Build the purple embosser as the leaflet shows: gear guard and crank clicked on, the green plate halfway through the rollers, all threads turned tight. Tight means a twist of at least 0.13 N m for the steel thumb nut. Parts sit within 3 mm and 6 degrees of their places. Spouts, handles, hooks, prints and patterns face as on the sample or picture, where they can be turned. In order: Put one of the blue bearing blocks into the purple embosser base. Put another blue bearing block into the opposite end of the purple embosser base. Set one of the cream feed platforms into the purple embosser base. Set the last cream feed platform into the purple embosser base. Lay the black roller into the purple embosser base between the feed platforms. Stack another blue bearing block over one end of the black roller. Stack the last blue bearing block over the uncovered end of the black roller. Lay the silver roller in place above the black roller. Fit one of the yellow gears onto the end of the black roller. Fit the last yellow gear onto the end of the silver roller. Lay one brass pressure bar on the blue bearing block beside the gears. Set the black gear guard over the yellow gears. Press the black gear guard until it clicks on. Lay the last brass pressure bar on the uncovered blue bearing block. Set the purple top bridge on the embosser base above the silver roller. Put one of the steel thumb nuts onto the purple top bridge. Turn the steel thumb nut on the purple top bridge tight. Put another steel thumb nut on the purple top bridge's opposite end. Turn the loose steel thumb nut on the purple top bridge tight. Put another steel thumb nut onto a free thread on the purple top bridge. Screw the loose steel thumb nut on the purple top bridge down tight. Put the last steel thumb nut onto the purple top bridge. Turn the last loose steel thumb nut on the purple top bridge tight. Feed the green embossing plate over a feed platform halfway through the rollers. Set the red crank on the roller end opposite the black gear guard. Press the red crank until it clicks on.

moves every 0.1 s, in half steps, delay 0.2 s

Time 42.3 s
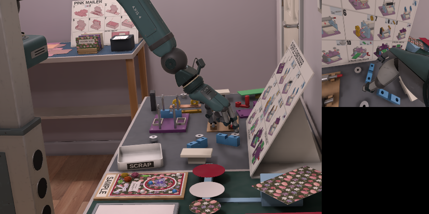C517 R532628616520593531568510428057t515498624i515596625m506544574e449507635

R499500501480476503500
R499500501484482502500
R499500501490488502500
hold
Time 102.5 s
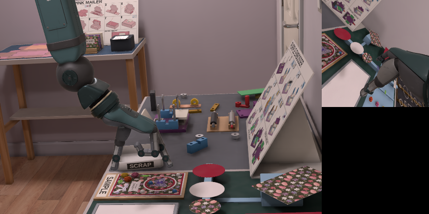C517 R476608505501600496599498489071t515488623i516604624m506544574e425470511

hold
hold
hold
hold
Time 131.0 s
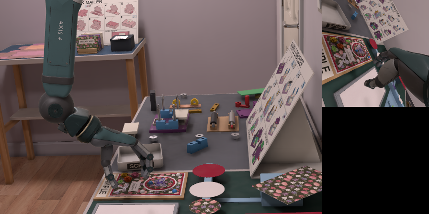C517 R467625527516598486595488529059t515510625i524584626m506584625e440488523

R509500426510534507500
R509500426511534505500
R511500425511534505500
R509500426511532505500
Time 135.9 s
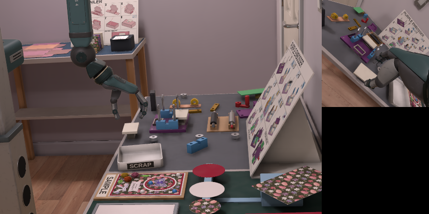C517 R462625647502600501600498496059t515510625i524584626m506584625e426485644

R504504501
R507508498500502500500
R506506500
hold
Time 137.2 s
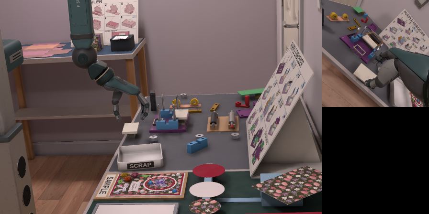C517 R463626647502600502600498496059t515510625i524584626m506584625e427486644

R499532499
R499528499
R500522500
R500512500
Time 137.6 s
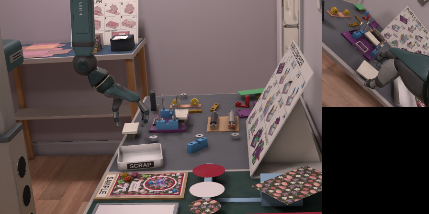C517 R462633647502600502600498496059t515510625i524584626m506584625e431493643

hold
hold
Rt500504500i500496500m500495500
hold
Ri500495500m500495500
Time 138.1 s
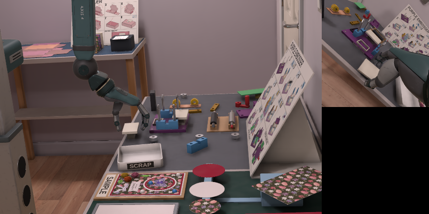C517 R462635647502600502600498496059t515510625i524584626m506584625e432495643

Rt500504500i500495500m500495500
Rt500504500i500495500m500495500
Rt500504500i500495500m500495500
Rt500504500i500495500m500495500
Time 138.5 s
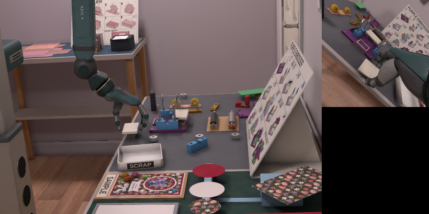C517 R462635647502600502600498496048t515514625i524578626m506577625e432495643

Rt500500499i500499500m500499500
Rt501507499i500497499m500498499
Rt501514498i500495499m500495498
Rt501518498i499493499m500493498
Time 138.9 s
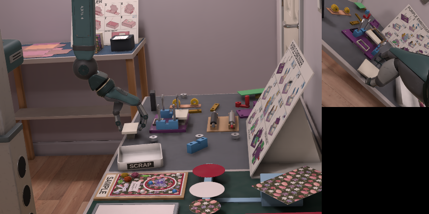C517 R462635647502600502600498496045t515514625i524575626m506575626e431495643

Rt501516497i499493499
Rt501517497i499491499m500491498
hold
hold
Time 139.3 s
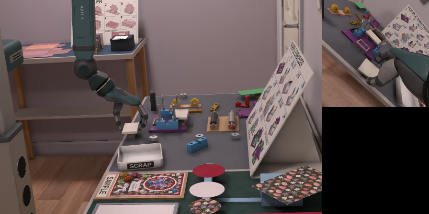C517 R462635647502600502600498496042t515517624i524575625m506575625e432495643

R500484500
R501466501
R506442506501500501500
R513424510
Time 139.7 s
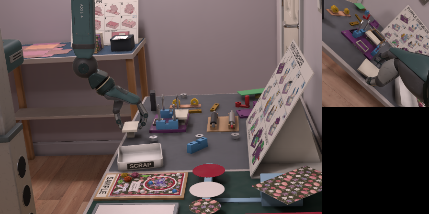C517 R462631647502600502600498496042t515517624i524575626m506574625e430491644

R520412514
R525414518503498500500
R532430522
R537452524504500498500
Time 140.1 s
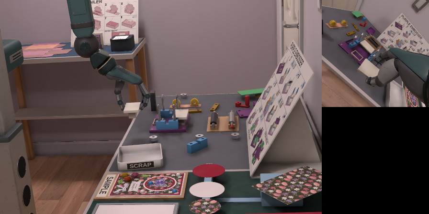C517 R466616649502600503600498496042t515517624i524575626m506574625e421479645

R545472531506500500500
R548490534506500500500
R536502526
R520508514
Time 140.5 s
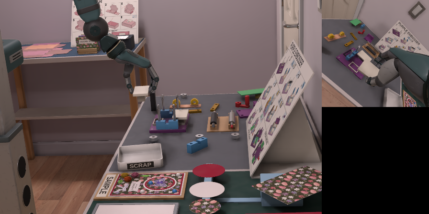C517 R475607656502600507600498496042t515517624i524575626m506574625e415473648

R509504505501500499500
hold
hold
hold
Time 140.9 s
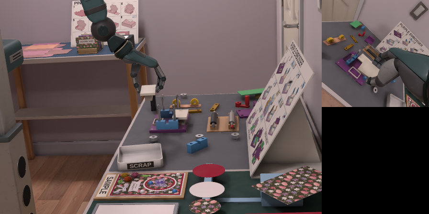C517 R478608658503600508600498496042t515517624i524575626m506574625e416474649

B504500496
B517500488
B532499479
B543500478
B543500480
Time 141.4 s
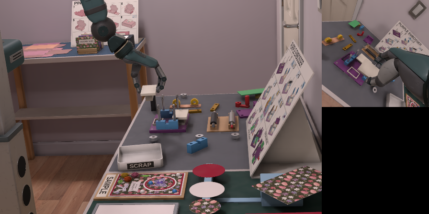C517 R479608656503600508600498494042t515517624i524575626m506574625e417474650

B534500483
B518501492
hold
hold
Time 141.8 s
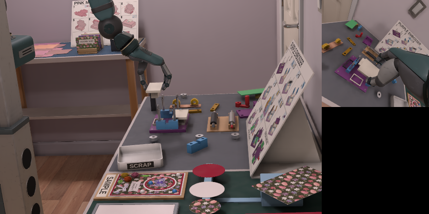C517 R484608665503600507599498485042t515517624i524575626m506574625e422474663

hold
hold
hold
hold
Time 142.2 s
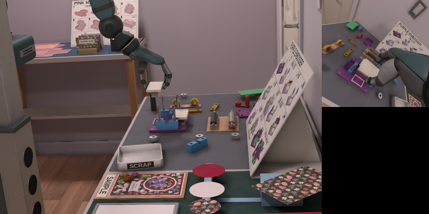C517 R484608666503600508599498486042t515517624i524575626m506574625e421474663

hold
hold
hold
R500510500 B500500500
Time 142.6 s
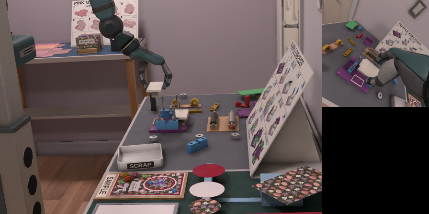C517 R484608666503600508599498486042t515517624i524575626m506574625e421474663

R500524500
R500544500
R501560501499498499500
R500566500
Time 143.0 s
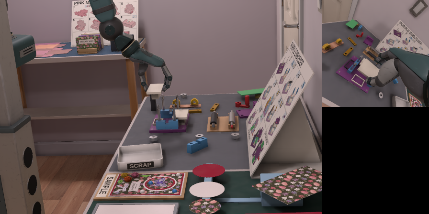C517 R484612666503600508599498486042t515517624i524575626m506574625e425478663

R499564501
R500546500
R500528500
R500514500t500516497i499491498
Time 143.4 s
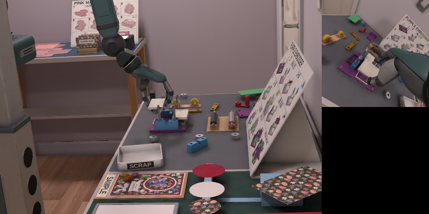C517 R484625666503600507599497487042t515517624i524575626m506574625e433489663

hold
hold
hold
hold
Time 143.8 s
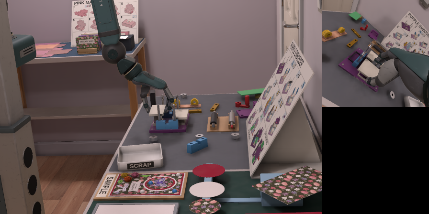C517 R484628666504600507599497487042t515517624i524574625m506574625e434491663

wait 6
R500504503500498508500
R500508506501498520500
R503508506501500520500
R503506503500500514500
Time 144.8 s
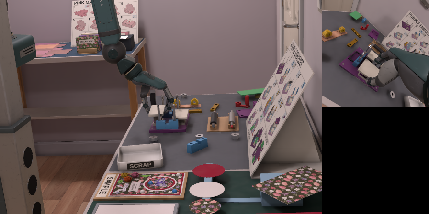C517 R484628666501600507599500487042t515517624i524574625m506574625e434490663

R503504500500500508500
R501502499
R503502497
R504502496
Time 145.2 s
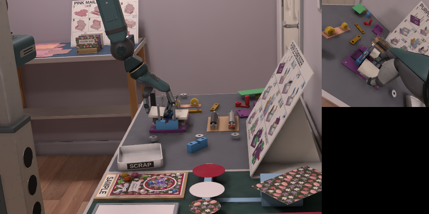C517 R484630667490599507599511488042t515517624i524574625m506574625e434491663

R503500494
R503500494499500499500
R501502496498500496500
R500502497500500494500
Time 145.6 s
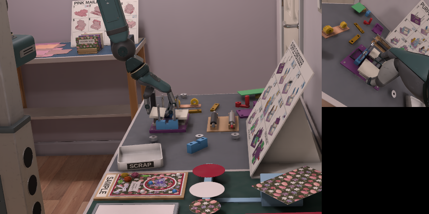C517 R485630666490599507599511488042t515517624i524574625m506574625e434491663

R497504500500500492500
R496504502498500487500
R493504502500500486500
R493504502500500489500
